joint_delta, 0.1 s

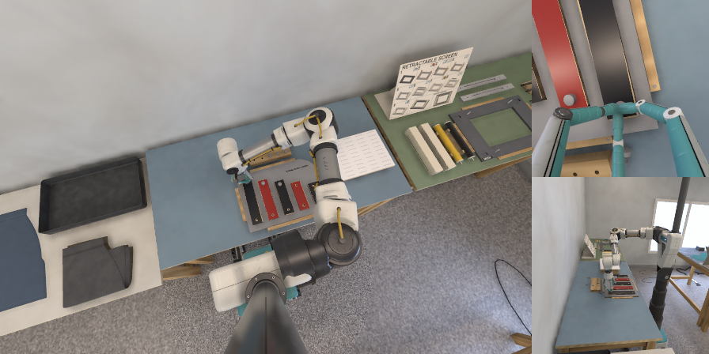R joints 85 23 -115 109 84 -74 43, 443 -45 41, -13 -13 -98, 70 69 -18, 0, tips 0 -8 200, 5 -1 197, -6 0 198. Torso joints 498. Base. Camera 23 -22 1137, 35 -11 -93, -30 -95 0

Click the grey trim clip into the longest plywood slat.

R510517496514504504509513t500490499i511510502m491509502 T501 B500500500
